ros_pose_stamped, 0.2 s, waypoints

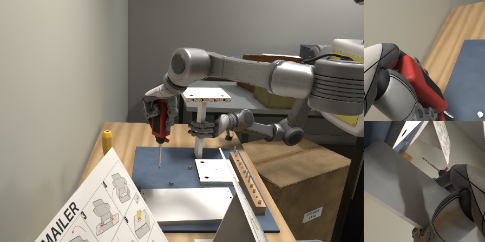R 606 -141 127, 99 -16 4, 16 99 1, 23, tips 15 27 131, 26 72 133, 7 61 133, -10 69 129. L 740 111 234, -4 -6 -100, -71 71 -1, 35, tips 14 -24 134, 27 -76 135, 8 -76 135, -11 -46 60. Base. Camera 805 1023 590, -13 -93 -35, -99 12 6
right_pose: {position: {x: 0.6061, y: -0.1414, z: 0.1269}, orientation: {x: 0.059, y: 0.691, z: -0.054, w: 0.718}}
right_gripper: {position: 0.0226}
right_thumb: {thumb_x: 0.0150, thumb_y: 0.0274, thumb_z: 0.1311}
right_index: {index_x: 0.0255, index_y: 0.0718, index_z: 0.1325}
right_middle: {middle_x: 0.0068, middle_y: 0.0606, middle_z: 0.1330}
right_ring: {ring_x: -0.0104, ring_y: 0.0691, ring_z: 0.1287}
left_pose: {position: {x: 0.7400, y: 0.1109, z: 0.2344}, orientation: {x: 0.381, y: -0.924, z: 0.018, w: 0.029}}
left_gripper: {position: 0.0352}
left_thumb: {thumb_x: 0.0143, thumb_y: -0.0245, thumb_z: 0.1337}
left_index: {index_x: 0.0265, index_y: -0.0757, index_z: 0.1353}
left_middle: {middle_x: 0.0077, middle_y: -0.0761, middle_z: 0.1352}
left_ring: {ring_x: -0.0107, ring_y: -0.0464, ring_z: 0.0601}
base: {forward: 0.0000, left: 0.0000, turn_left: 0.000}

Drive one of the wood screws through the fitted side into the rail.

right_pose: {position: {x: 0.6060, y: -0.1411, z: 0.1260}, orientation: {x: 0.058, y: 0.690, z: -0.055, w: 0.719}}
right_gripper: {position: 0.0072}
right_thumb: {thumb_x: 0.0080, thumb_y: 0.0663, thumb_z: 0.1160}
right_index: {index_x: 0.0243, index_y: 0.0584, index_z: 0.1293}
right_middle: {middle_x: 0.0066, middle_y: 0.0562, middle_z: 0.1317}
right_ring: {ring_x: -0.0104, ring_y: 0.0635, ring_z: 0.1269}
left_pose: {position: {x: 0.7012, y: 0.0998, z: 0.2335}, orientation: {x: 0.299, y: -0.953, z: 0.013, w: 0.037}}
left_gripper: {position: 0.0203}
left_thumb: {thumb_x: 0.0184, thumb_y: -0.0707, thumb_z: 0.1136}
left_index: {index_x: 0.0222, index_y: -0.0494, index_z: 0.1263}
left_middle: {middle_x: 0.0058, middle_y: -0.0505, middle_z: 0.1240}
left_ring: {ring_x: -0.0106, ring_y: -0.0460, ring_z: 0.0602}
base: {forward: 0.0000, left: -0.0001, turn_left: 0.000}
